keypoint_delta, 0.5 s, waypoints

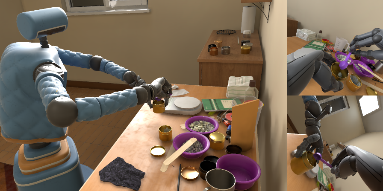R 68 486 1008, 62 69 37, 14 -57 81, 0, tips 17 40 123, 24 53 124, 6 53 124, -14 42 56. L 24 561 1059, 16 55 -82, -98 0 -20, 52, tips 16 -10 123, 27 -80 125, 6 -78 124, -14 -43 57. Camera 667, -4 43 90, 100 9 0

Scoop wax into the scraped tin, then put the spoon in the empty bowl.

R498503497503496504502495503t503517493i499490496m500493496r500500500 L500500500515500503486500497t502486499i500508499m499505499r500500500
